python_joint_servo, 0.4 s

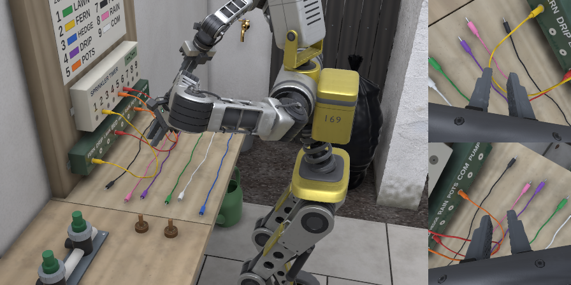R joints 131 40 -114 120 -94 79 -60, 452 -164 235, 51 -14 -85, -61 -76 -24, 21. L joints 122 48 -116 127 -105 78 -53, 437 195 166, 48 13 -87, 66 -71 26, 21. Torso joints 412. Base. Camera -68 1314 909, 23 -82 -53, -96 -27 0
right.servo_j([2.288, 0.696, -1.991, 2.100, -1.634, 1.375, -1.054])
right.gripper.move(0.021)
left.servo_j([2.121, 0.832, -2.025, 2.225, -1.836, 1.354, -0.929])
left.gripper.move(0.021)
torso.move(0.412)
base.move(0.000, 0.000, 0.000)

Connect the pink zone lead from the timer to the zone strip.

right.servo_j([2.224, 0.747, -2.069, 1.980, -1.571, 1.434, -0.988])
right.gripper.move(0.025)
left.servo_j([2.119, 0.945, -2.037, 2.070, -1.670, 1.445, -0.991])
left.gripper.move(0.024)
